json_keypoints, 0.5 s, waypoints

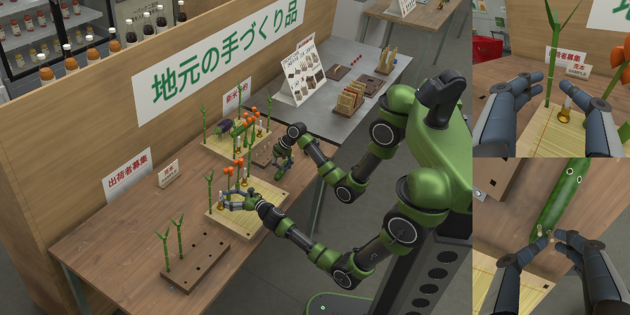R 444 -477 71, -12 -13 -98, -95 -27 15, 9, tips 0 -14 145, 12 13 147, -12 12 147. L 669 -144 152, 99 -11 -6, -11 -99 2, 24, tips 0 21 146, 12 -20 146, -12 -20 147. Base. Camera 466 1050 1372, 10 -76 -64, -99 -16 3
{"right": {"points": [458.7, -461.3, 189.5, 457.9, -472.9, 69.2, 430.2, -480.8, 73.7], "thumb": [0.0, -13.6, 145.3], "index": [11.5, 12.9, 146.9], "middle": [-11.5, 12.3, 146.6]}, "left": {"points": [550.2, -130.1, 159.5, 666.6, -165.9, 152.2, 671.7, -121.8, 151.2], "thumb": [0.0, 21.4, 145.8], "index": [11.5, -20.1, 146.3], "middle": [-11.5, -20.2, 146.7]}, "base": [0.0, 0.0, 0.000]}

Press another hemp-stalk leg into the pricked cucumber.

{"right": {"points": [460.3, -461.2, 210.5, 455.3, -474.0, 90.9, 436.3, -479.4, 93.9], "thumb": [0.0, -8.8, 145.3], "index": [11.5, 6.9, 146.9], "middle": [-11.5, 7.5, 146.6]}, "left": {"points": [550.4, -129.7, 158.9, 666.8, -166.0, 152.2, 672.0, -121.8, 151.2], "thumb": [0.0, 21.5, 145.8], "index": [11.5, -20.9, 147.2], "middle": [-11.5, -20.6, 146.7]}, "base": [0.0, -0.9, 0.000]}
